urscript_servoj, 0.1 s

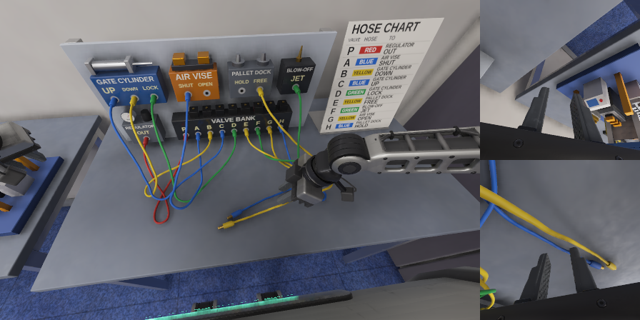R joints 75 63 -106 129 65 -49 1, 330 -155 67, 14 37 -92, -94 35 0, 28. L joints 83 86 -91 117 58 -72 72, 430 450 180, 41 29 -87, -57 82 0, 30. Torso joints 468. Base. Head -7 52. Camera 115 -9 514, 61 -8 -79, -12 -99 0
servoj([1.3084, 1.1075, -1.8564, 2.2472, 1.1301, -0.8508, 0.0136]) # right
rq_move(191) # right
servoj([1.4439, 1.5084, -1.5807, 2.0345, 1.0038, -1.2570, 1.2500]) # left
rq_move(184) # left
set_torso([0.468])
set_base([0.000, 0.000, 0.0000])
set_head([-0.1221, 0.9068])

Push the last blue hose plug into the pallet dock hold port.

servoj([1.3022, 0.9721, -1.8179, 2.1840, 1.1091, -0.8310, 0.1162]) # right
servoj([1.4437, 1.5084, -1.5810, 2.0338, 1.0039, -1.2560, 1.2498]) # left
set_base([0.000, 0.000, 0.0005])
set_head([-0.1228, 0.9039])
